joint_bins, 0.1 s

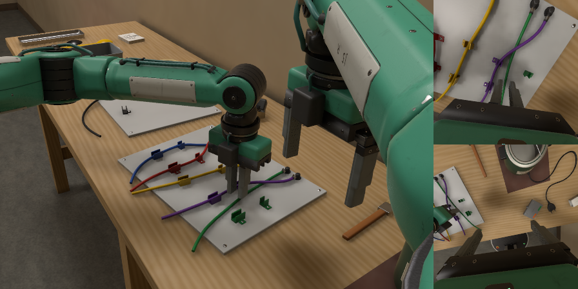R joints 105 20 -91 81 -77 97 -119, 638 -54 234, 0 0 -100, 0 -100 0, 110. L joints 77 33 -77 84 79 -95 73, 666 183 41, -1 0 -100, 40 -92 0, 15. Torso joints 538. Camera 312 -378 527, 41 76 -50, 88 -48 1

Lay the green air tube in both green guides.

128 128 128 128 128 128 128 255 127 128 128 127 127 129 126 35 128
